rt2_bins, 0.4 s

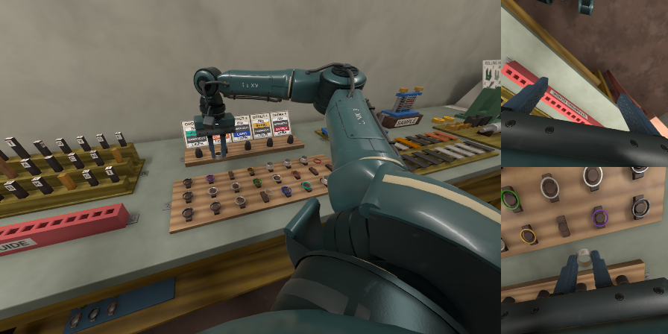R 482 -341 60, 1 0 -100, 51 86 0, 23. L 427 196 207, 0 0 -100, 0 100 0, 110. Base. Head -48 35. Camera 89 -65 334, 55 -60 -57, -74 -67 0

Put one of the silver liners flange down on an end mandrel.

0 193 130 133 129 129 128 208 128 128 128 128 128 128 0 128 128 128 128 128
